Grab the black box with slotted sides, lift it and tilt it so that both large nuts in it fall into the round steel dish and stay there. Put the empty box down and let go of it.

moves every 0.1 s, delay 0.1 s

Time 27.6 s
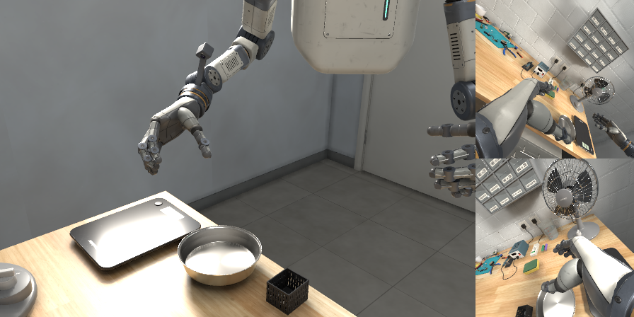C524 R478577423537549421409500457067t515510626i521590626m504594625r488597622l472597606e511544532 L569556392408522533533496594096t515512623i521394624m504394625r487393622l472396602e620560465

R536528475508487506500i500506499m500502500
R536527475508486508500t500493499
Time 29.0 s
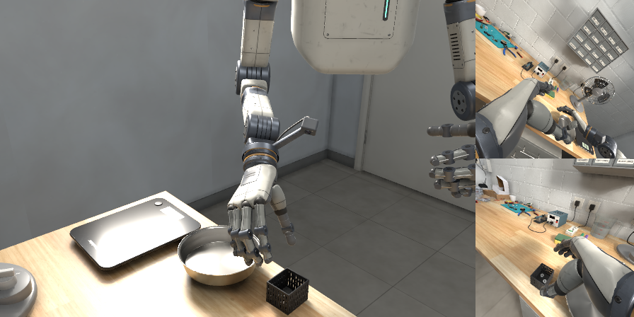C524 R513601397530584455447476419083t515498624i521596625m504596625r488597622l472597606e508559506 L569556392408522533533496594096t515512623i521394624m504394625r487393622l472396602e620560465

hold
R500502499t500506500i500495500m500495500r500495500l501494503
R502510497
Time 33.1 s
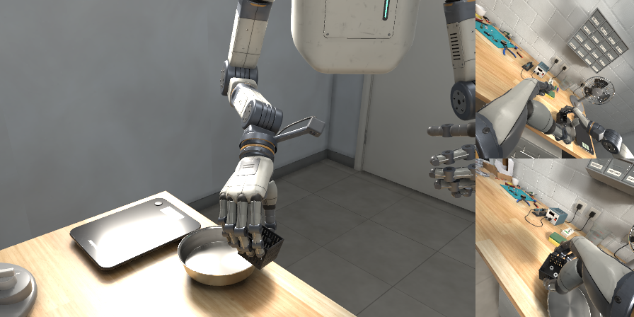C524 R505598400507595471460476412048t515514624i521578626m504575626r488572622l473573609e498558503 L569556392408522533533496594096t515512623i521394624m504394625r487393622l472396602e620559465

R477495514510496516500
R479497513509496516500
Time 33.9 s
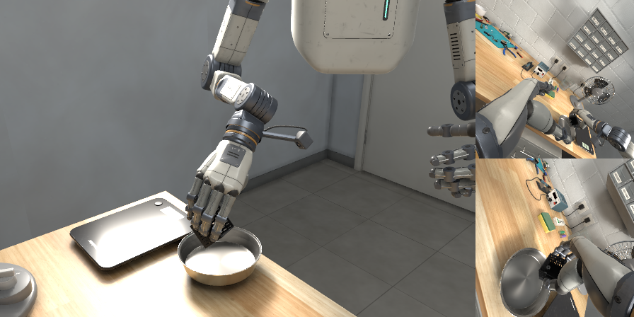C524 R487599411463593496479488403048t515514624i521578626m504575626r488572622l473573609e489556501 L569556392408522533533496594096t515512623i521394624m504394625r487393622l472396602e620560465

R490508506509497516500
R493508505509497516500
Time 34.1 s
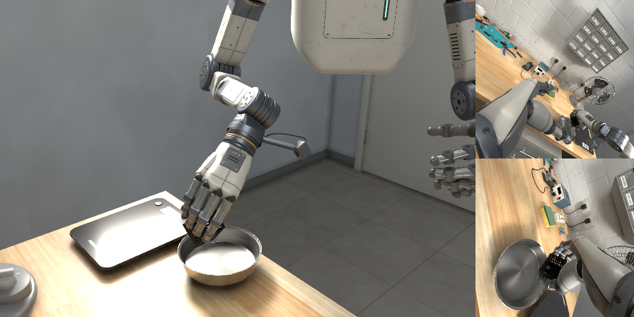C524 R484600413452588502482492402048t515514624i521578626m504575626r488572622l473573609e489556500 L569556392408522533533496594096t515512623i521394624m504394625r487393622l472396602e620560465

R494508504509497516500
R495508503509496517500t498515498i499493499
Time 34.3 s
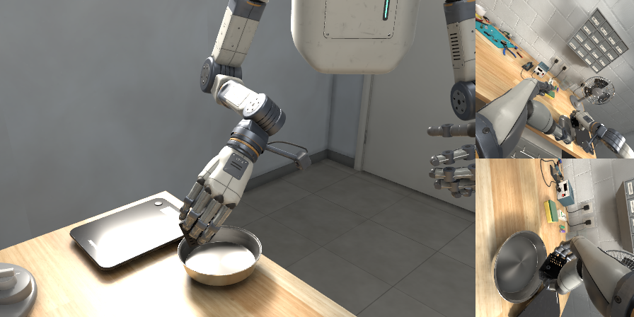C524 R483602414442581507485497401048t516514624i521578626m504575626r488572622l473573609e490557498 L569556392408522533533496594096t515512623i521394624m504394625r487393622l472396602e620560465

R497507501509496517500
R499506501508497516500e504504487
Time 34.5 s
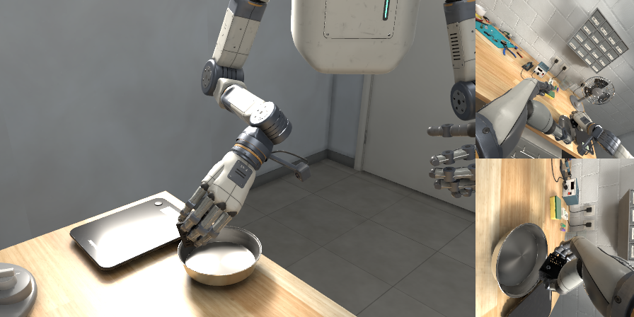C524 R481603414431572510488503401048t514514624i520578626m504575626r488573622l473573609e491558496 L569556392408522533533496594096t515512623i521394624m504394625r487393622l472396602e620560465

R500505500508497516500
R501504499508497516500
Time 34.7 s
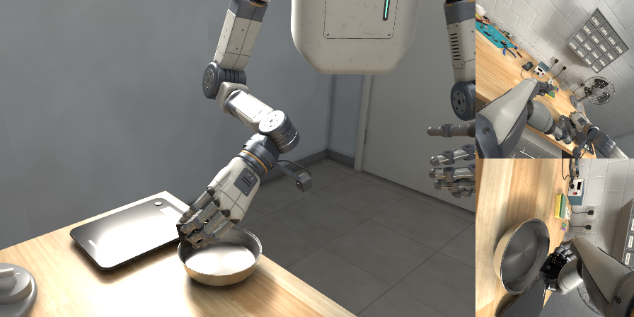C524 R481604415423563513490507401048t514514624i520578626m504575626r488573622l473573609e492559493 L569556392408522533533496594096t515512623i521394624m504394625r487393622l472396602e620560465

R503503499509497516500
R504502499509496516500
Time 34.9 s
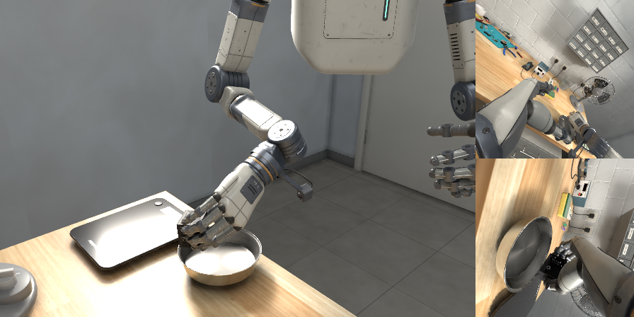C524 R481604414416552515490513401048t514514624i520578626m504575626r488573622l473573609e494560490 L569556392408522533533496594096t515512623i521394624m504394625r487393622l472396602e620560465

R504501498508496516500
R504501498508496516500
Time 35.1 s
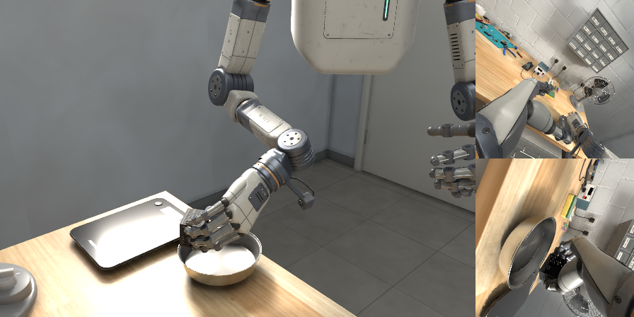C524 R482604414410540515492518402048t514514624i520578626m504575626r488573622l473573609e497561487 L569556392408522533533496594096t515512623i521394624m504394625r487393622l472396602e620560465

R503501498508496516500
R504501498508495516500
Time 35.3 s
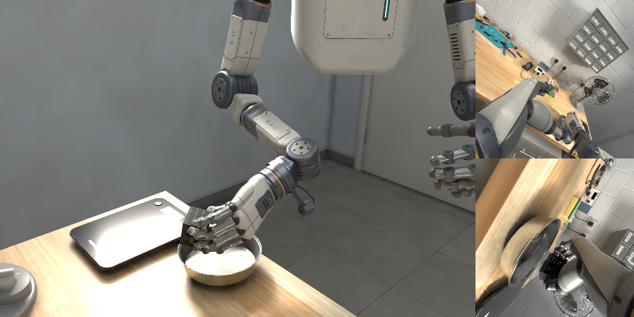C524 R483603414405528515492523403048t514514624i520578626m504575626r488573622l473573609e499561485 L569556392408522533533496594096t515512623i521394624m504394625r487393622l472396602e620560465

R504500498509495516500
R504499499509496516500t501515498i500494499
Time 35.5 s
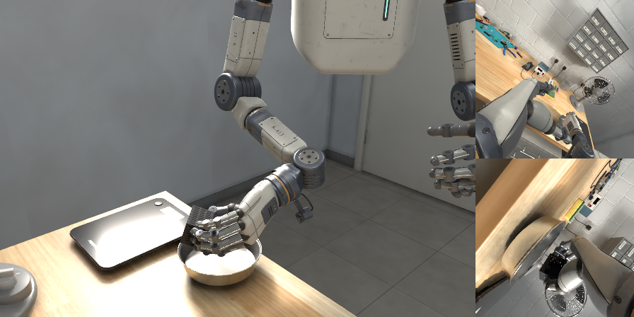C524 R484603413402515512492529405048t514514624i520578626m504575626r488573622l473573609e500561482 L569556392408522533533496594096t515512623i521394624m504394625r487393622l472396602e620560465

R503497499508496516500e503499488
R503496499508496516500
